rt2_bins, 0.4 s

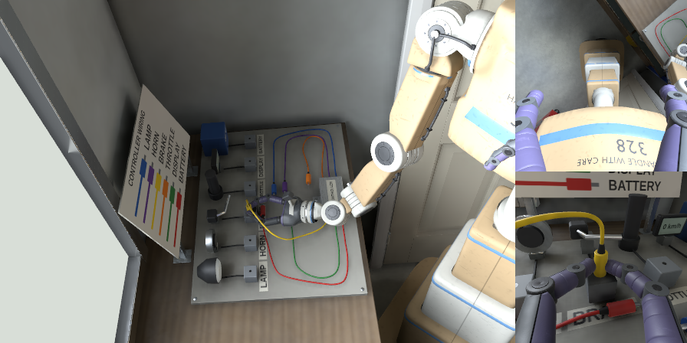R 330 -598 920, 41 -89 -18, -91 -42 0, 9, tips 0 -14 146, 0 12 146. L 284 -3 1446, 0 0 -100, 0 -100 0, 126, tips 0 75 146, 0 -74 147. Base. Camera 851 -1 2090, -42 -45 -79, -63 77 -10

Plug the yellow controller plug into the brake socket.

0 127 128 129 133 126 129 198 128 117 129 128 141 130 128 128 128 128 128 128 0 128 128 128 128 128 128 128 128 128
